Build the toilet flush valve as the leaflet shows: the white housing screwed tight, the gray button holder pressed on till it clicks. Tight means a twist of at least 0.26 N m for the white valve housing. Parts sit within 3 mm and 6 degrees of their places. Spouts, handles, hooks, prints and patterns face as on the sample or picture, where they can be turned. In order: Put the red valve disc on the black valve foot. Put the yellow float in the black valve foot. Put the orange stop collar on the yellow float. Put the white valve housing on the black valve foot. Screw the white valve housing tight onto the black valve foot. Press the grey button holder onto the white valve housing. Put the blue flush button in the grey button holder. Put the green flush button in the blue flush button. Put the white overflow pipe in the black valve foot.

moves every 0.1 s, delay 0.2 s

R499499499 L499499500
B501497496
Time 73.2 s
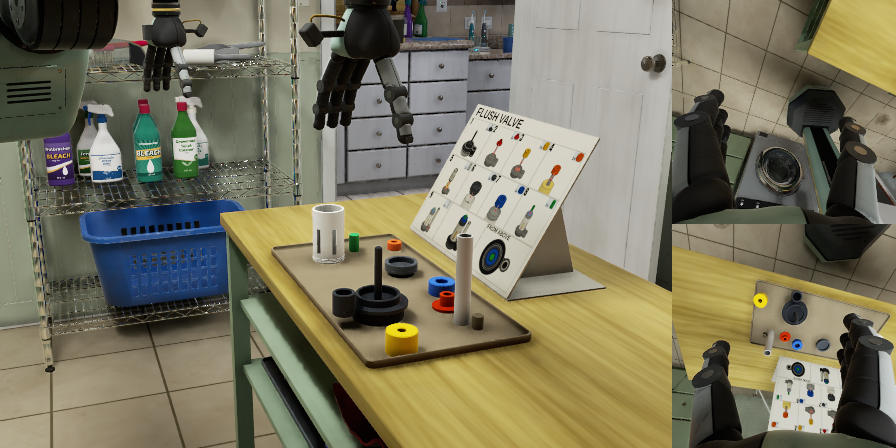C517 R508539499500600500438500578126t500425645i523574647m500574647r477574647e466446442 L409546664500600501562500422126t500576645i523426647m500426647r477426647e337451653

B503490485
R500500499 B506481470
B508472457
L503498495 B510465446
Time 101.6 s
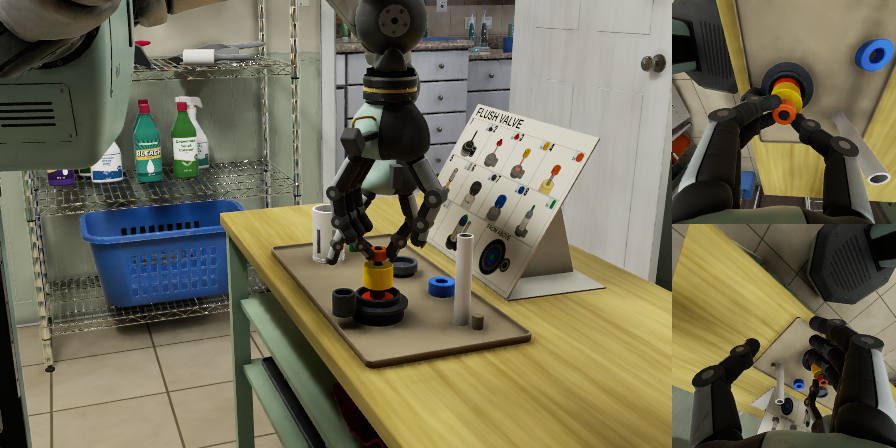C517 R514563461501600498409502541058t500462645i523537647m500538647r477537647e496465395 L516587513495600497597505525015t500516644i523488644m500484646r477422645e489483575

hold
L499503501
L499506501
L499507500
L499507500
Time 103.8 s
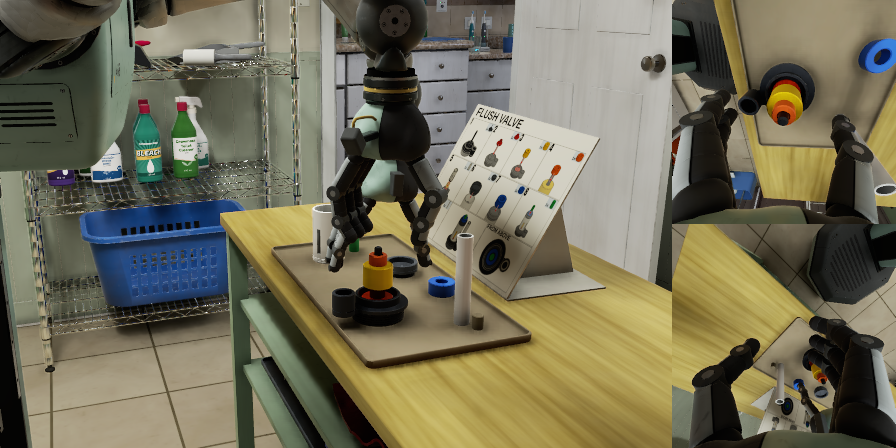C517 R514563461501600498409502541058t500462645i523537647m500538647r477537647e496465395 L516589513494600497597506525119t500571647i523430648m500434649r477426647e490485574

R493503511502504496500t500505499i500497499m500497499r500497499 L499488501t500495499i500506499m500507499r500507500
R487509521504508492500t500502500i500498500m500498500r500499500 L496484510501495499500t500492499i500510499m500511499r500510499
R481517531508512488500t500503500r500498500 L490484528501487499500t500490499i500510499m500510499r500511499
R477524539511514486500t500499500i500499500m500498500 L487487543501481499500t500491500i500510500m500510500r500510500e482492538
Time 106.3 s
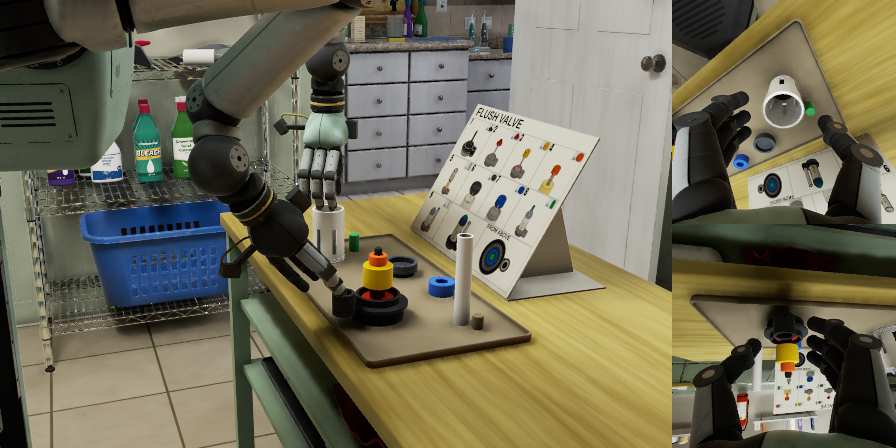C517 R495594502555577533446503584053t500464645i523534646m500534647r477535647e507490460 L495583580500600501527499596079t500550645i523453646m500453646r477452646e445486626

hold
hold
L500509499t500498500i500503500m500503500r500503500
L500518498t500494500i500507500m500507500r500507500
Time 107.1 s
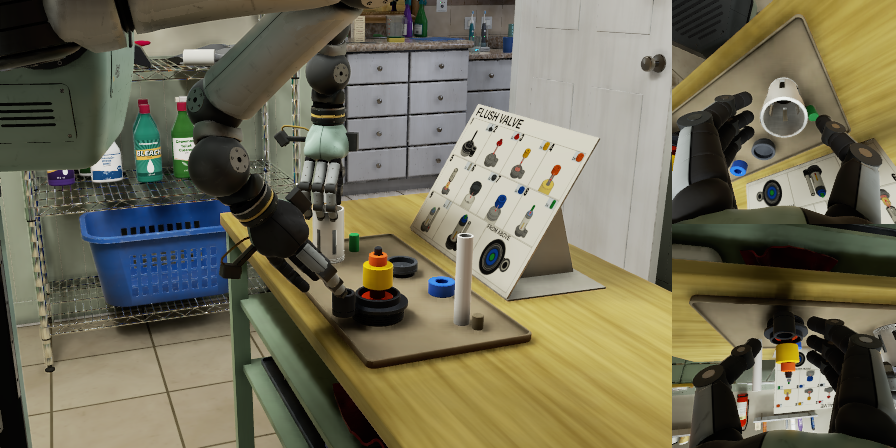C517 R495594502555577533446502584053t500464645i523534646m500534647r477535647e507490459 L495589579500600501527499596070t500546645i523458646m500458646r477458646e447489625

Lt500491500i500510500m500506500r500506500
Lt500500499i500505500m500499500r500505500
Lt500497499i500501500m500503499r500501500
Lt500489498i500503499m500509498r500505499
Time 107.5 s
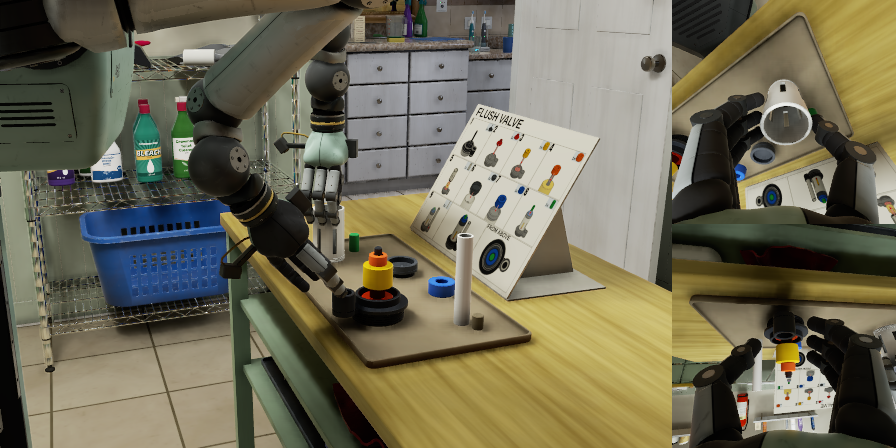C517 R495594502555577533446502584053t500464645i523534646m500534647r477535647e507490459 L495591579501600501527499596053t500538645i523471647m500467647r477470647e447490625

Lt500480496i500507498m500514498r500508498
Lt500478494i500509497m500515497r500510497
Lt500478495i500510498m500518497r500510498
Li500511498m500519496
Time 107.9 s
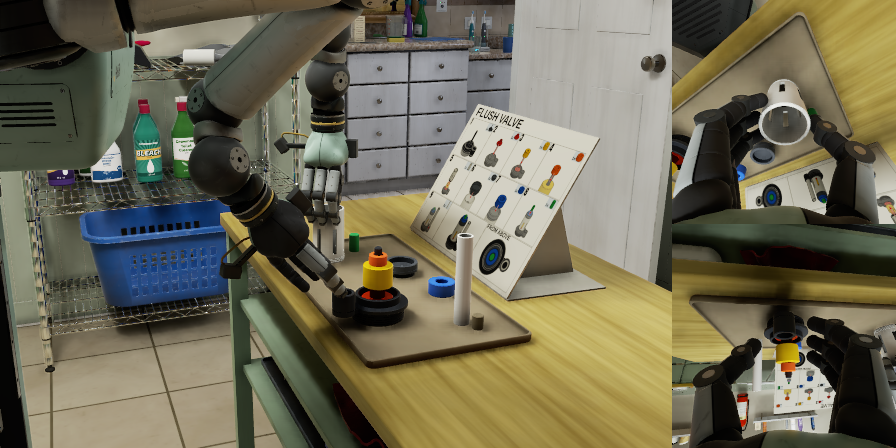C517 R495594502555577533446502584053t500464645i523534646m500534647r477535647e507490459 L495591579500600501527499596052t500536645i523474646m500466647r477474646e447490625

L500499498t500479495
hold
hold
hold
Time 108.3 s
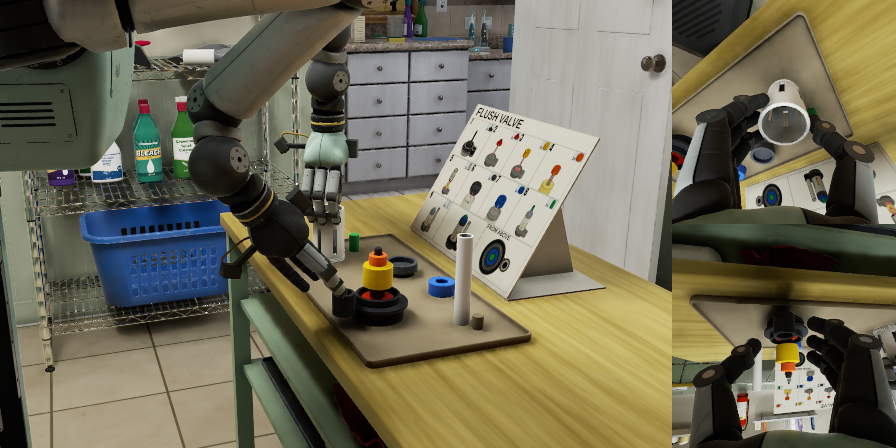C517 R495594502555577533446502584053t500464645i523534646m500534647r477535647e507490459 L495591579501600501527499596050t500535645i523475646m500467647r477475646e447490625

R501503500t500503500i500497500m500496500r500497500 L499490499
R505508502500500499500t500507500i500493500m500493500r500493500 L500481496500498500500
R508511504500499499500t500510500i500490500m500490500r500490500 L504472485500488499500e506487495
R510513506t500512500i500488500m500488500r500488500 L507467472500478500500e517480487
R509512504t500502500i500499500m500499500r500499500 L511468461500470500500e527472477
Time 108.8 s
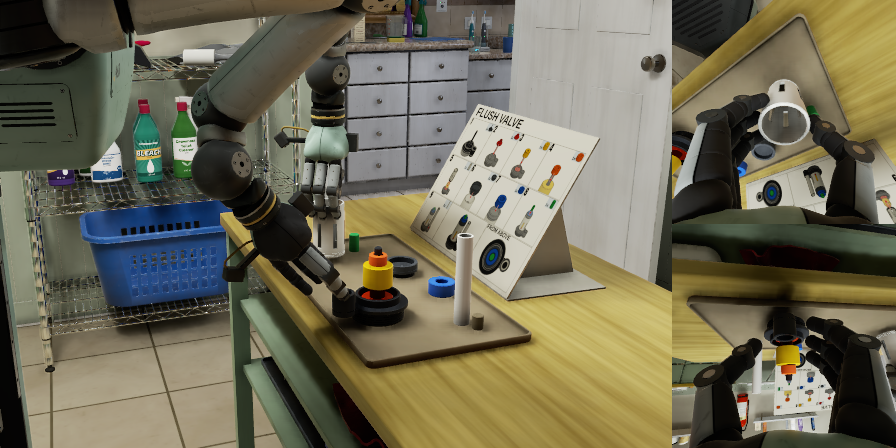C517 R496596503555576533446503584048t500466645i523532646m500532647r477533647e508492458 L495587579501600501526499597050t500535645i523475646m500467647r477475646e447488625

R507509503501499499500t500509498i500496499m500495499r500496499 L512472454500465500500e532474471
R503504502t500502500i500499500m500499500r500498500 L513475450500463500500e533474466
Rt500505500i500496500m500499500r500495500 L513477450499463500500e531475463
Rt500499500i500496500 L514477449499463500500e530481462
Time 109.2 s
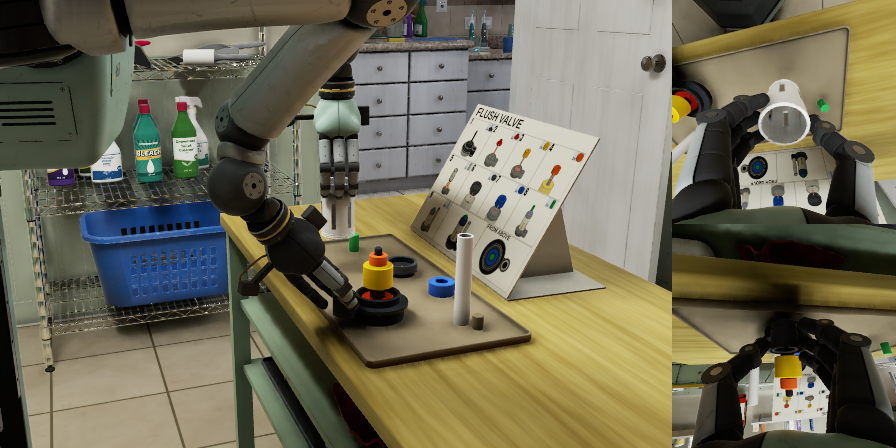C517 R500601505555576534445503583033t500474645i523525646m500525647r477525647e509495454 L500574563501600501484499599050t500535645i523475646m500467647r477475646e457478616

Rt500503499i500499500m500498499r500499500 L514478449499463500500e527482460
Rt500510497i500497499m500493498r500496499 L513482449500463501500e525482457
Rt500518493i500493498m500489497r500493497 L514483449500464500500e523487458
Rt500520492i500492497m500487496r500491497 L514486449500465500500e522495460
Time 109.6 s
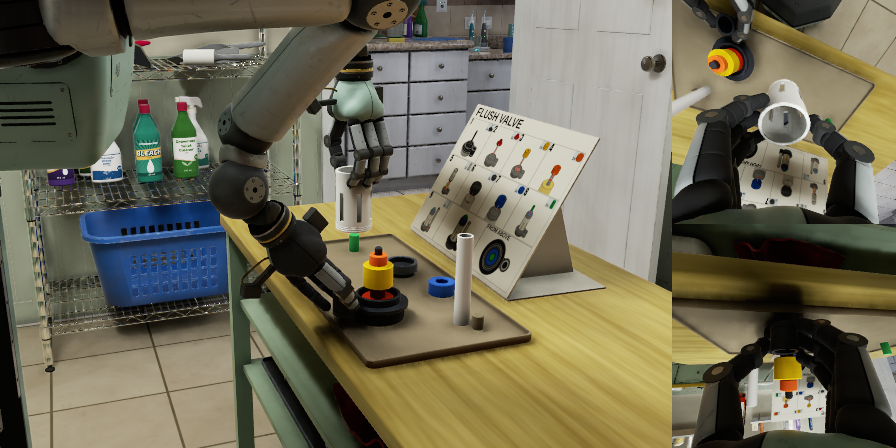C517 R500601506555576535445503583031t500475645i523521646m500524647r477521647e509495454 L507564541501600500434500575050t500535645i523475646m500467647r477475646e470468600

Rt500519493i500492498m500484496r500492498 L512491452499467500500
Rt500516494i500493498m500482495r500495499 L508499466499475500500
Rr500498500 L505505481500484500500
R499499500t500514495 L502504492500492499500
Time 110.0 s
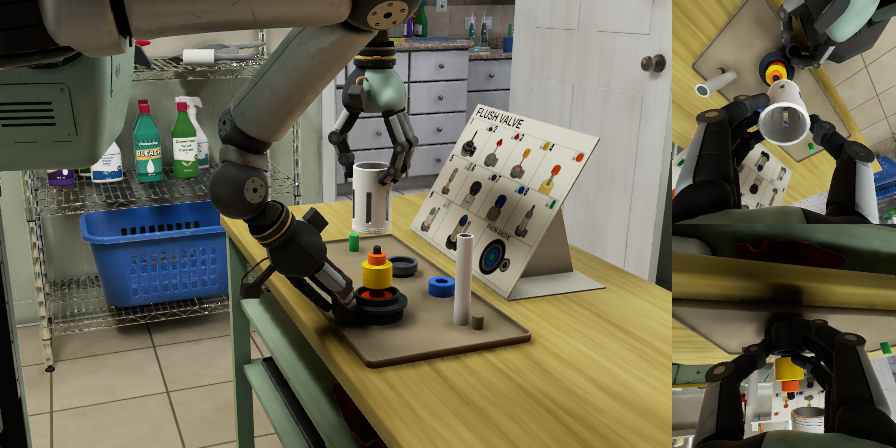C517 R500601505555576535445502583027t500481643i523518645m500526647r477514644e509495454 L513559520500600500405500532050t500535645i523475646m500467647r477475646e480465581

Rt500513495i500494498m500483495r500500501
Rt500512496r500501500
Rt500511497i500495499m500484496
Rt500510497i500496499m500485496
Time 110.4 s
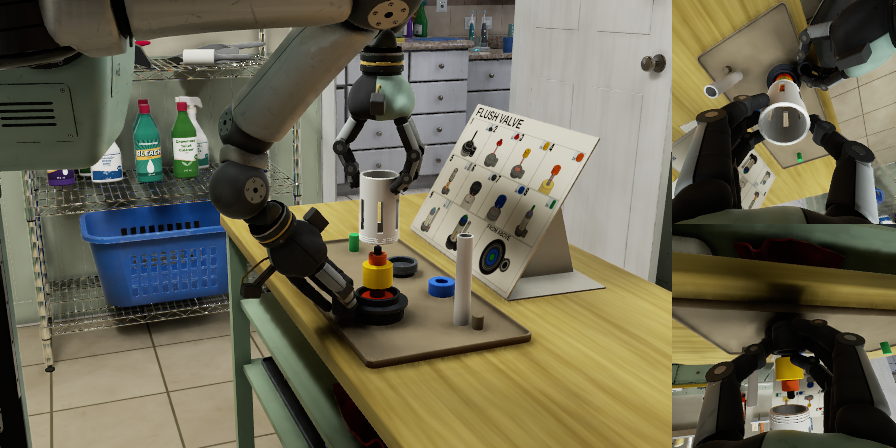C517 R500601505555576535444502583027t500480644i523517645m500525647r477514644e509495453 L515560514500600500401500517050t500535645i523475646m500467647r477475646e483467577

Rt500510497i500497499r500502501
Rt500510497i500498499m500488497
Rt500509497r500503501 L499500500
Rt500508497
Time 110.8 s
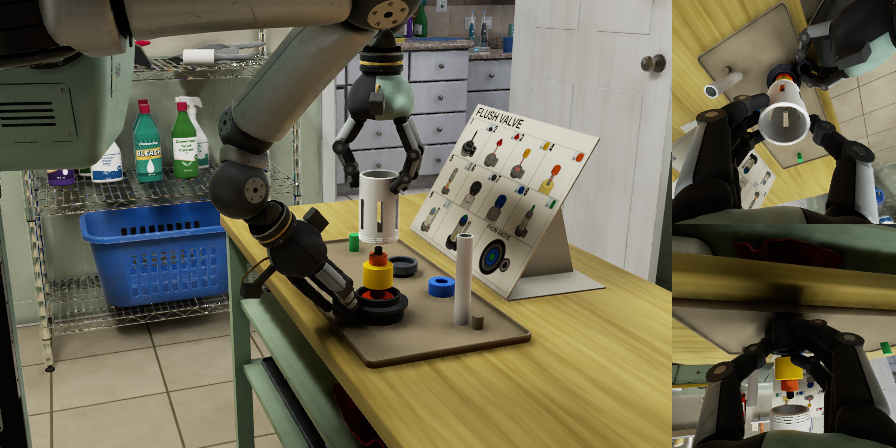C517 R500601505555576535445502583028t500479644i523517645m500525647r477514645e509495453 L515560515500600500401500517050t500535645i523475646m500467647r477475646e483467577

Rt500507498i500499500
Rr500500501 L499499500
Rr500499500
Rt500508498r500498500 L499501500
L499505501500499501500
Rr500499500 L499512502
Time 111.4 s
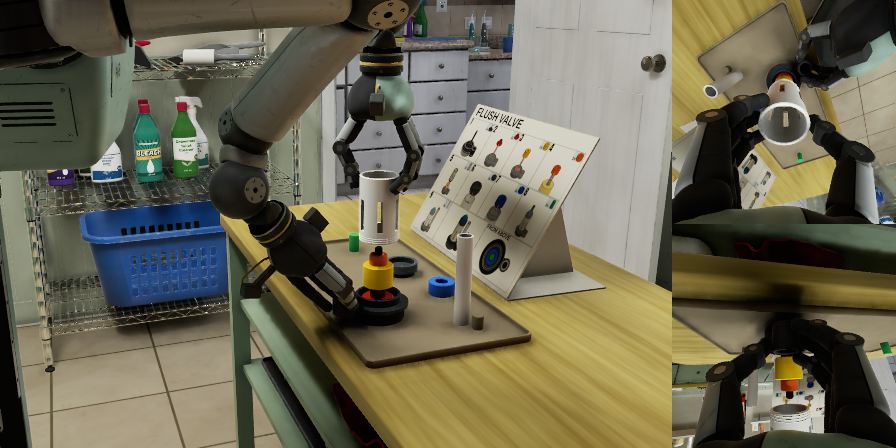C517 R500601505555576535445502583028t500479645i523517645m500525647r477517646e509495453 L515561515500600500401500517050t500535645i523475646m500467647r477475646e483467577

Rt500507498m500490498 L499519501
Rt500506498m500491498r500501500 L499520500
Rt500505498i500501500 L499515499
Rm500491498 L498513499e503506498
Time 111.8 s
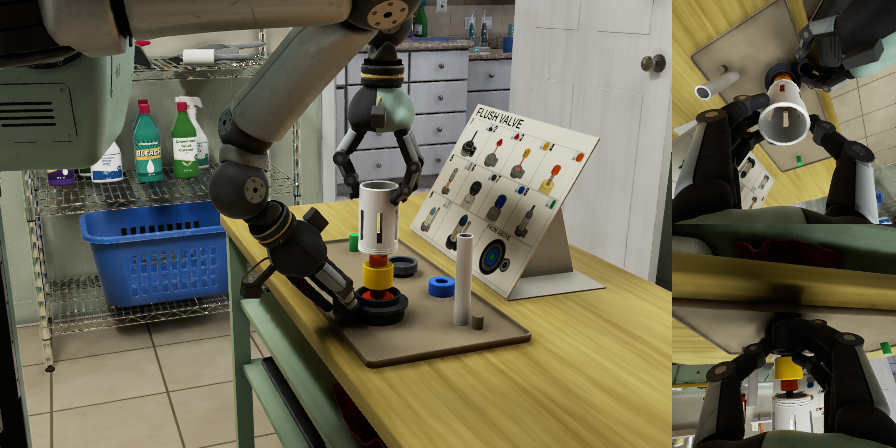C517 R500601505555576535445502583028t500479645i523517645m500525647r477516646e509495453 L515566515499600500401499516050t500535645i523475646m500467647r477475646e484470578

Rt500504499r500501500 L498513499e503506498
Rm500490497 L499516499e504510498
Rt500506498i500499500m500489497r500499500 L499521500e505513498
Rt500507498r500499500 L499520500
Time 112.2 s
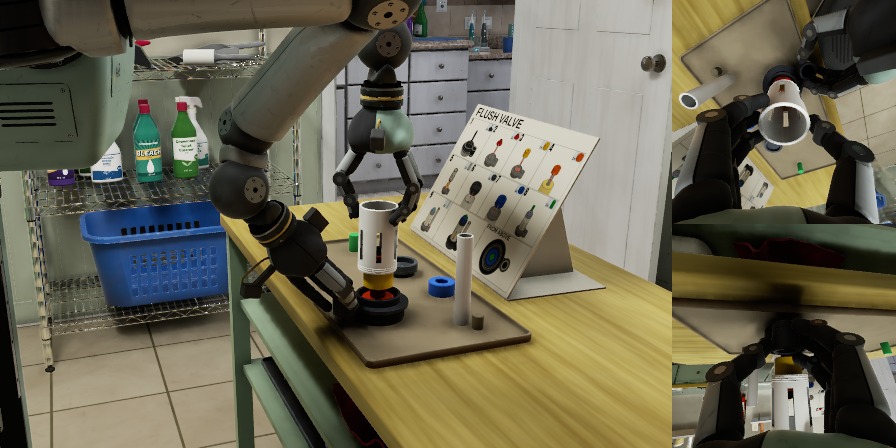C517 R500601505555576535445502583029t500479645i523518645m500525647r477517646e509495453 L515573515499600500401500516050t500535645i523475646m500467647r477475646e486474577

L499515500
L499510500
L499507500
L498506500500508499500
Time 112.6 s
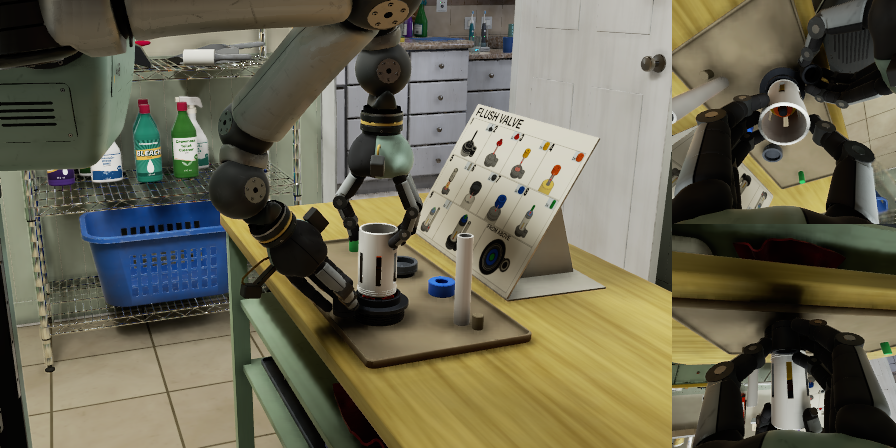C517 R500601505555576535445502583029t500478645i523517645m500525647r477516646e509495453 L515581515499600500401499516050t500535645i523475646m500467647r477475646e488479576

Rt500506498i500501500m500491498 L499502500500523499500
L499502500500538500500e500492494
Rt500505498m500490498r500501500 L499502500500548501500
L499502500500555500500e499489491
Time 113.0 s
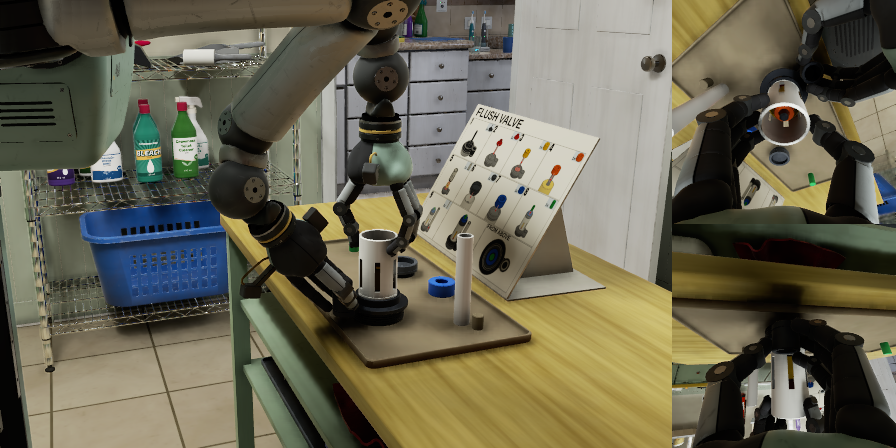C517 R500601505555576535444503583029t500478645i523517645m500525647r477516646e509495454 L515583515501600500405501532050t500535645i523475646m500467647r477475646e488479576

L499502500499556500500
Rt500506498i500499500 L499502500499557500500e499489490
Rt500508498m500489497r500499500 L499502500500558500500
L499502500500558500500e499487487
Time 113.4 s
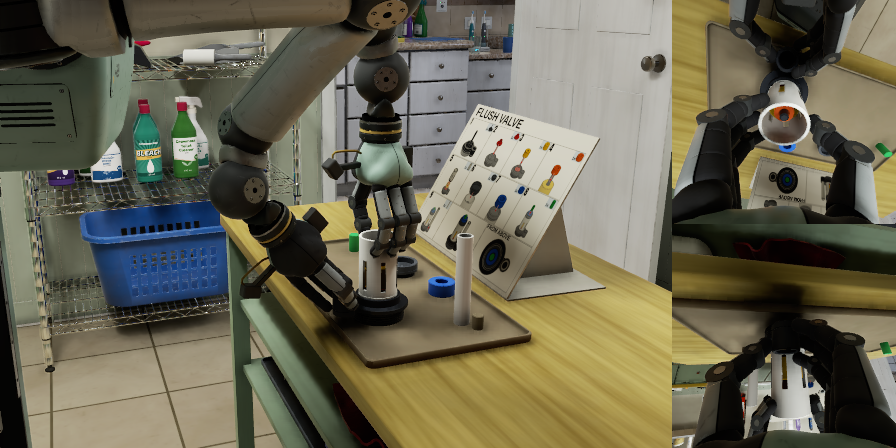C517 R500601505555576535444502583029t500478645i523518645m500525647r477517646e509495453 L515583515500600500454500589050t500535645i523475646m500467647r477475646e487474573

Ri500499500 L499502500500557500500
L499502500500556500500
Rt500507498m500491498 L499502500499557500500e500499496
Rt500506498i500501500 L499502500499558500500e501503500
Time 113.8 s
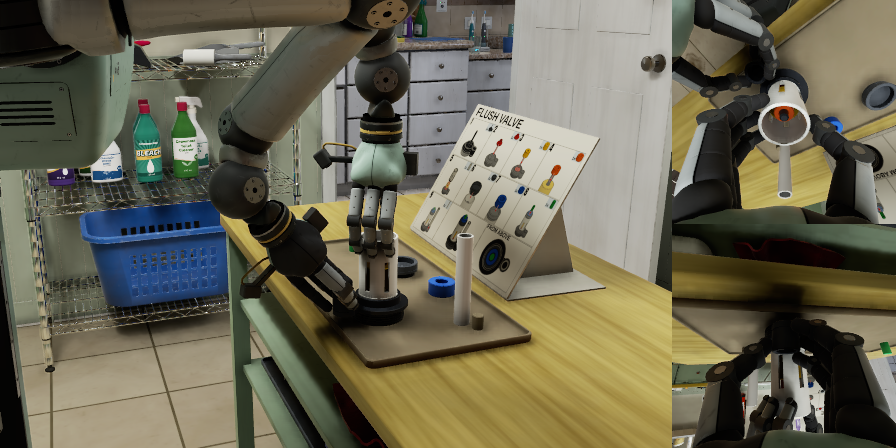C517 R500601505555576535444502583028t500479645i523517645m500525647r477516646e509495453 L515584515500600500538500593050t500535645i523475646m500467647r477475646e486468568

Rt500505499r500501500 L499502500500558500500e501503499
Rt500504499m500492498 L499502500500557500500e501502499
L499502500500557500500e501502499
Ri500501501 L499502500500557500500e501502499
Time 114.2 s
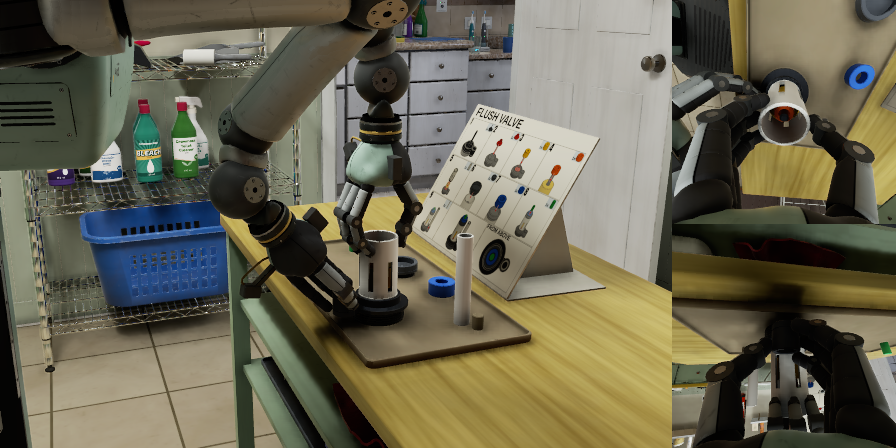C517 R500601505555576535444503583029t500479645i523517645m500525647r477516646e509495453 L515584515500600500595500532050t500535645i523475646m500467647r477475646e486467567

Rm500491498 L499502500500557500500e501502499
L499502500499558500500e501502499
L499502500499558500500e501502499
L499502499500557500500e502505501
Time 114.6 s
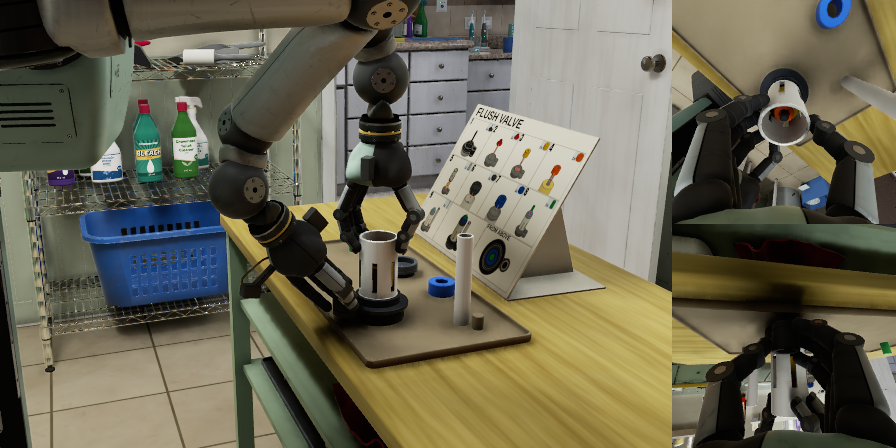C517 R500601505555576535445502583029t500478645i523518646m500525648r477517646e509495453 L515584515501600500587500450050t500535645i523475646m500467647r477475646e486467567

Rt500504499m500492498 L499502499500556500500
L499502500500557500500e502504500
Rt500503499r500501500 L498502500500557500500
L498502500499558500500e501504501
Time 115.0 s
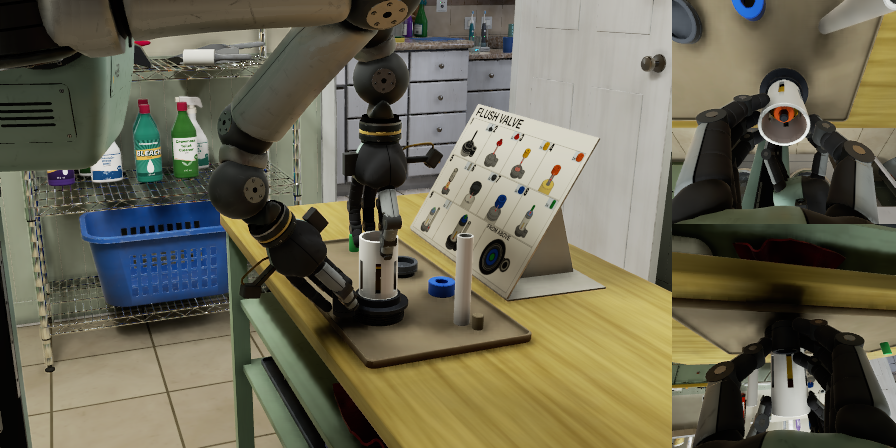C517 R500601505555576535444503583029t500478645i523518646m500525648r477517646e509495453 L515584515501600500518500402050t500535645i523475646m500467647r477475646e486466567

L498502500499558500500
Rt500504499m500491498 L499502500500552500500
L498502500500545500500
Rt500505498m500491497r500499500 L498502500500531500500
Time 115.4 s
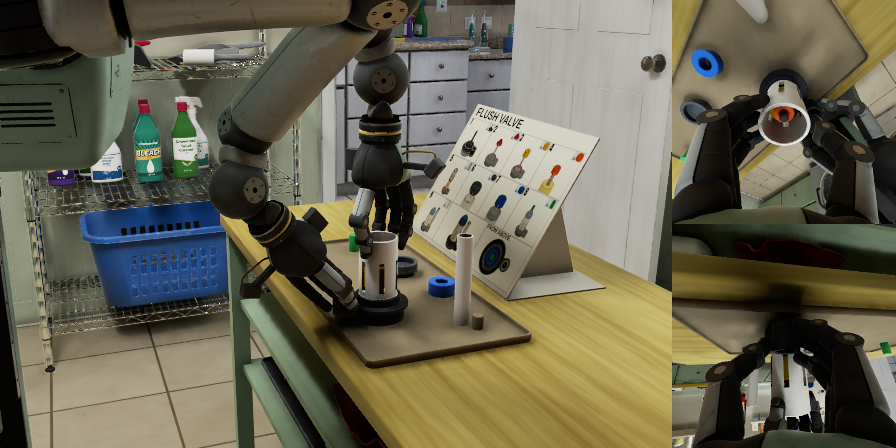C517 R500601505555576535444502583029t500478645i523518646m500525647r477518646e509495453 L515584515501600499438500421050t500535645i523475646m500467647r477475646e485466568

L499502500500514500500
hold
Rt500506499m500490498
Rt500507498i500499499m500490497
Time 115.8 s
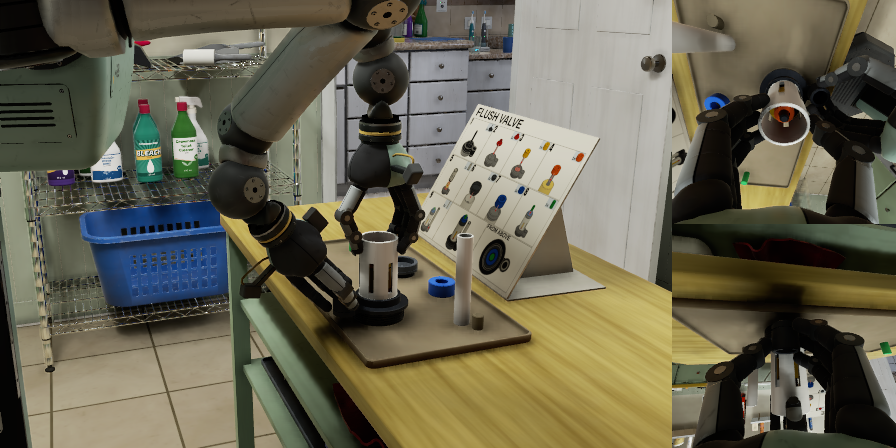C517 R500601505555576535444502583029t500478645i523518646m500524647r477517646e509495453 L515584515501600500409501458050t500535645i523475646m500467647r477475646e485463565

Rt500508498i500498499m500489497r500499500 L498501500t500489498i500505498m500510498r500504499
Rt500507498 L499500500500499501500t500500499i500501500m500501500r500501500
Rm500491498 L499499500500498501500t500501500i500499500m500499500r500499500
Rt500506498
Rt500505498i500501500 Lt500499500i500499500m500499500r500499500
Rt500505499 Lt500501500i500498500m500499500r500498500
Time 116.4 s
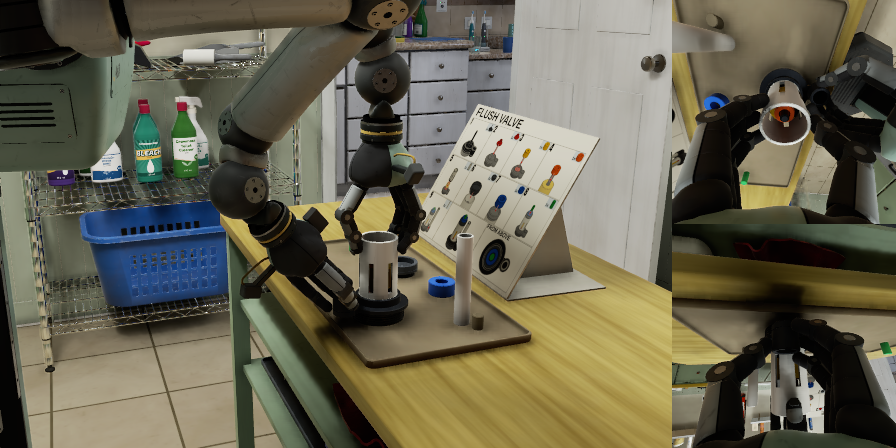C517 R500601505555576535444502583028t500478645i523517645m500525647r477516646e509495453 L515584515500600499410500456053t500537645i523475646m500466647r477475646e485463565

Rt500504499m500491498r500501500 L499499500500493500500t500504500i500494500m500495500r500494500
Rm500490497 L499499500500480500500t500509500i500486500m500491500r500485500
L499499500500466500500i500485500m500491500
L500499500501454500500t500505500i500490500m500496500
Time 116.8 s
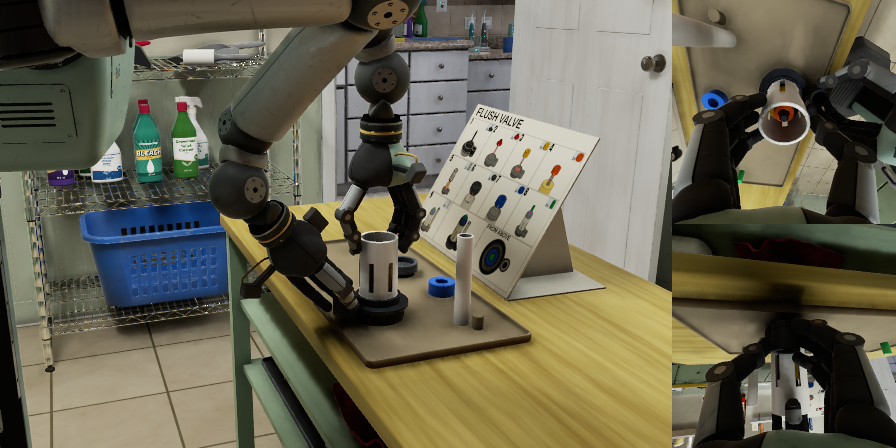C517 R500601505555576535444502583029t500478645i523518645m500525647r477517646e509495453 L515584515500600499414500449058t500539645i523471646m500463647r477471646e485463565

L499500499501448500500t500501500m500501500r500496500
Rt500506498r500499500 L499500499501446500500t500498500
L499499500501447500500
L499499500500447500500
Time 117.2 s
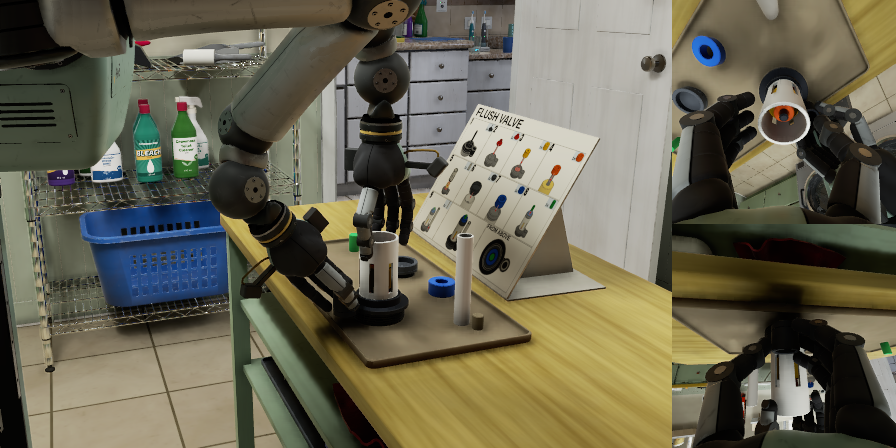C517 R500601505555576535444503583029t500478645i523518645m500524647r477517646e509495453 L515584515500600500468500405070t500545645i523459646m500457647r477459646e486468569

L499500500500446500500
L499500500501446500500e503512504
L499499499501446500500
L499499499501446500500
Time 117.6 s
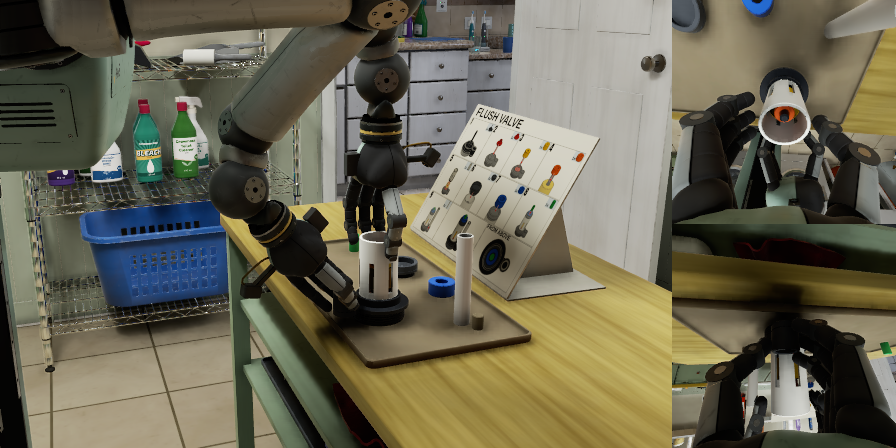C517 R500601505555576535444503583028t500478645i523518645m500524647r477516646e509495453 L515584515500600500547500412067t500543645i523459646m500459647r477459646e487475573

L499500499501446500500
L499499499501446500500e502511503
L499499500501446500500
L499499500501446500500
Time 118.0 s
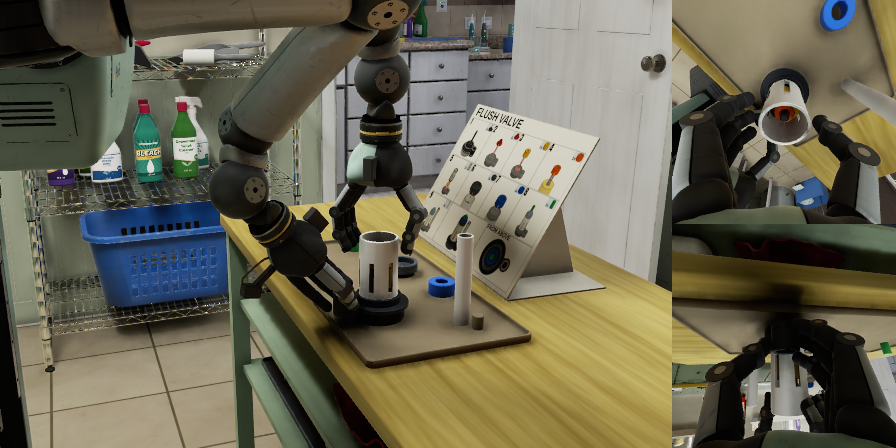C517 R500601505555576535444503583028t500478645i523518645m500524647r477516646e509495453 L515584515500600500596500474067t500543645i523459646m500459647r477459646e488480575

L499500499500446500500e500502501
L499500500500446500500
L499499500501447500500e501504500
L499499500501446500500e500497499
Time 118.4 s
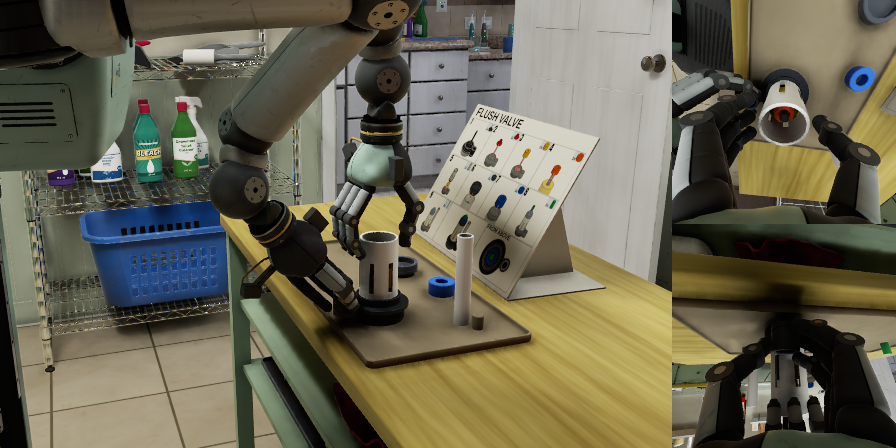C517 R500601505555576535444503583028t500478645i523518645m500524647r477516646e509495453 L515584515500600500585500553067t500543645i523459646m500459647r477459646e488483577

L499499499501447500500
L499499499500447500500e500499499
L499500500500445500500e500498499
L499499500500446500500
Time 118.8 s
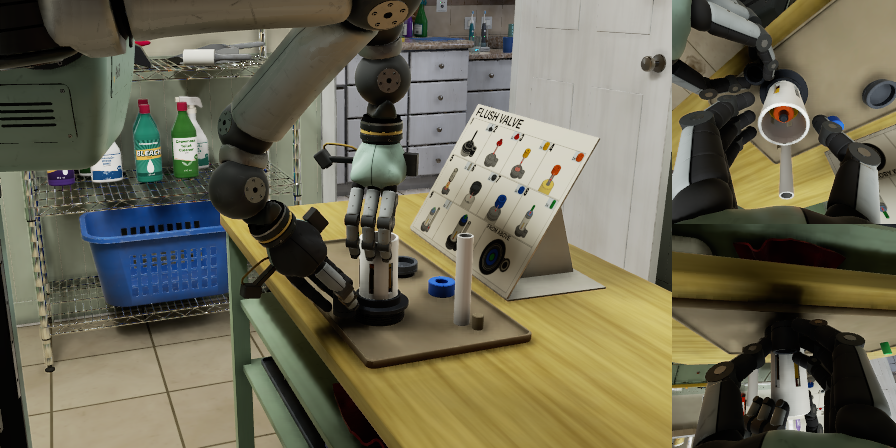C517 R500601505555576535444503583028t500478645i523518645m500524647r477516646e509495453 L515584515499600500519500598067t500543645i523459646m500459647r477459646e489484577

L499499500501447500500e500500500
L499500499501446500500e500498499
L499499499500450500500
L499499500500457500500
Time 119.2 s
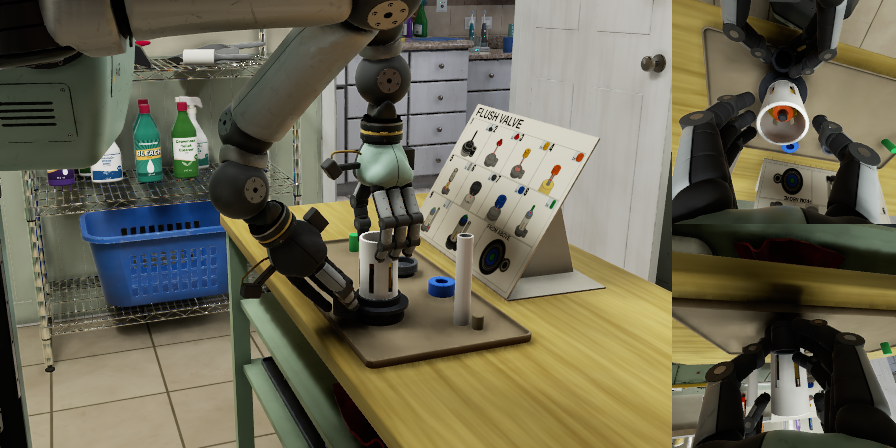C517 R500601505555576535445503583028t500478645i523518645m500524647r477516646e509495453 L515584515500600500442500582067t500543645i523459646m500459647r477459646e488484577

L499499500500472500500
L499500500500488500500
L499500499500497500500
hold
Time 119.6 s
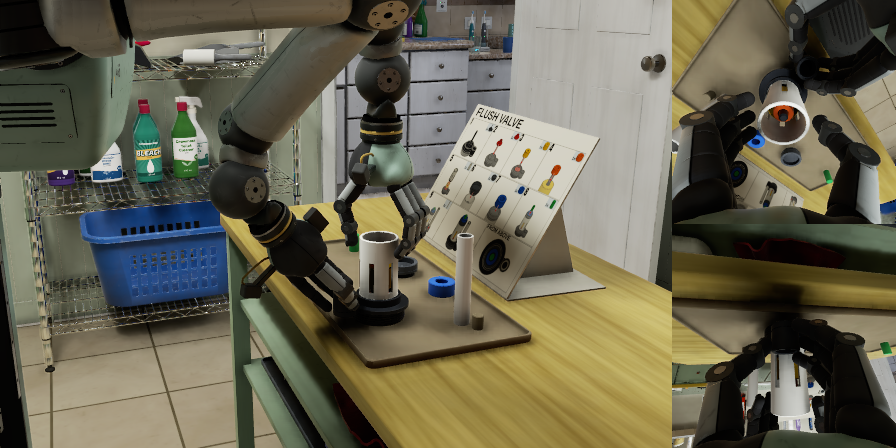C517 R500601505555576535445503583028t500478645i523518645m500524647r477516646e509495453 L515584515500600499408500540067t500543645i523459646m500459647r477459646e488486578

hold
L499499500500502500500t500496500i500504500m500503499r500504500
Lt500493500i500507500m500507499r500507500
L499499500500502500500t500490500i500510500m500510500r500510500
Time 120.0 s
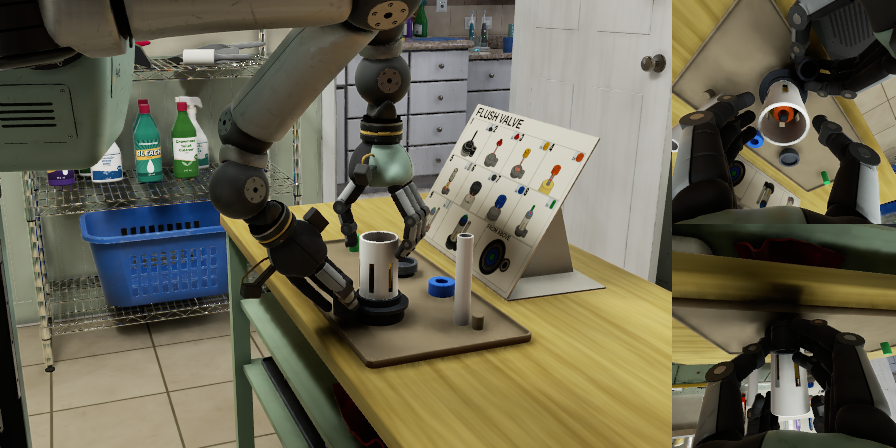C517 R500601505555576535445503583028t500478645i523518645m500524647r477516646e509495453 L515584515500600499408500539067t500543645i523459646m500459647r477459646e489487578

Lt500488500i500511500m500511500r500512500
Lt500499500i500500501m500500501r500500501
L499500500500502500500t500495499i500501500m500503500r500501500
L499502499500514500500t500485496i500504499m500508498r500504499e501496496
